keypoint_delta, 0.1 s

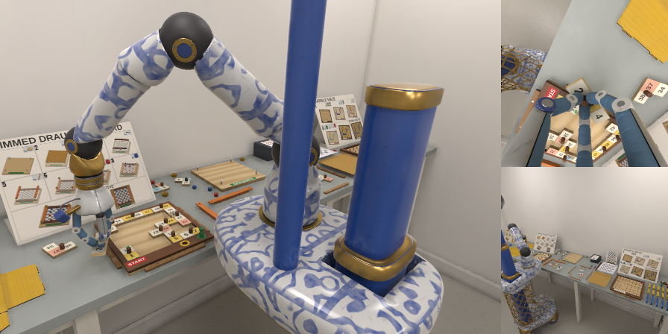R -357 463 662, 0 100 -1, -70 0 72, 7, tips 0 -11 146, 10 6 146, -10 6 146. Base. Camera 542, 1 36 93, 100 -3 0

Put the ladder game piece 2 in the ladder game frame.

R524498513491499503512499501t500509496i489494494m511494494 B500500500
